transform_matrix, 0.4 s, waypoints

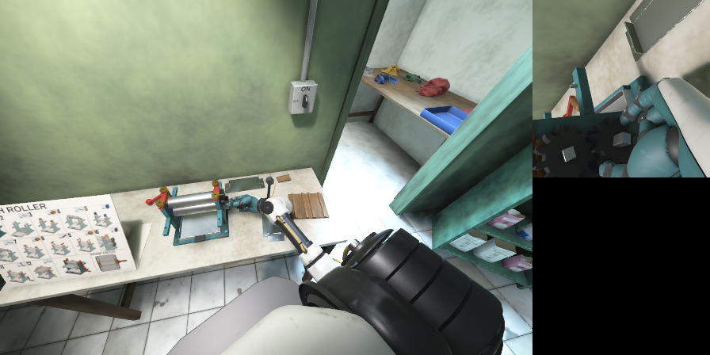R 499 -161 104, 41 91 0, 71 -32 -63, 26, tips 15 18 124, 15 73 125, 7 45 63, -10 43 56, -22 42 50. Base. Head -34 47. Camera 56 -49 720, 56 -38 -73, -56 -83 0
matrix: 0.570 0.710 0.414 0.499 -0.260 -0.322 0.910 -0.161 0.780 -0.626 0.002 0.104; gripper: 0.026; thumb: 0.015 0.018 0.124; index: 0.015 0.073 0.125; middle: 0.007 0.045 0.063; ring: -0.010 0.043 0.056; little: -0.022 0.042 0.050
base: 0.000 0.000 0.000
head: -0.594 0.820

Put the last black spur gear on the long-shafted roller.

matrix: 0.569 0.712 0.413 0.503 -0.261 -0.320 0.911 -0.151 0.780 -0.626 0.004 0.104; gripper: 0.011; thumb: 0.016 0.039 0.119; index: 0.018 0.051 0.119; ring: -0.010 0.044 0.056; little: -0.021 0.041 0.051
head: -0.592 0.819
